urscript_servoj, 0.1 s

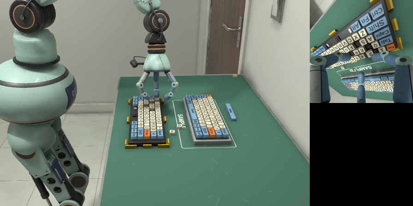R joints 15 32 117 -33 27 -16, 421 -181 66, 0 -27 -96, 86 49 -14, 55, tips 0 -36 137, 31 18 136, -31 18 137. Torso joints 318. Base. Camera 380 -1203 540, 3 90 -43, 100 -3 0
servoj([0.2561, 0.5509, 2.0380, -0.5696, 0.4712, -0.2838])
rq_move(156)
set_thumb([0.000, -0.036, 0.137])
set_index([0.031, 0.018, 0.136])
set_middle([-0.031, 0.018, 0.137])
set_torso([0.318])
set_base([0.000, 0.000, 0.0000])

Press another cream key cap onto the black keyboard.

servoj([0.2612, 0.5617, 2.0317, -0.5712, 0.4701, -0.2704])
rq_move(157)
set_index([0.031, 0.018, 0.137])
set_middle([-0.031, 0.018, 0.136])
set_base([0.000, 0.000, 0.0001])
